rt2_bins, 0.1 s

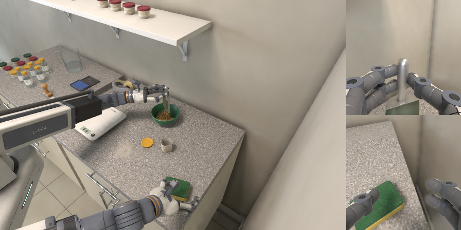R 619 89 92, 66 47 -58, 56 -83 -4, 64, tips 0 -41 145, 12 40 147, -12 40 147. L 613 536 176, 99 -11 12, -10 -99 -1, 7, tips 0 11 145, 12 -13 146, -12 -12 146. Camera 530 -238 735, 11 74 -67, 99 -15 0

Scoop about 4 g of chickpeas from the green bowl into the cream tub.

0 128 128 128 128 128 128 127 128 128 128 128 128 128 128 128 128 127 128 128 129 125 127 255 128 128 128 128 128 128 128 128 128
